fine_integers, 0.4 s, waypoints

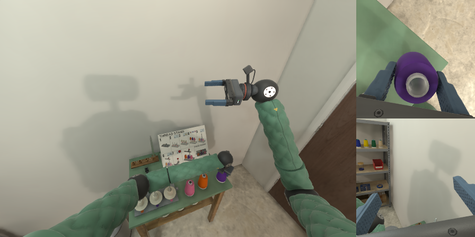R 620 -151 712, 18 98 -7, 94 -15 31, 110. L 647 -346 111, 21 -22 -95, -71 -70 0, 58. Camera 154 -10 886, 84 -3 -54, -4 -100 0
61951,-15054,71215,-12490,-14297,-15258,11000,64743,-34604,11067,27593,-11597,4288,5839

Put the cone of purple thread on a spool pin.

61939,-15031,71222,-12494,-14311,-15254,11000,63887,-30000,20002,27860,-11070,4346,5150
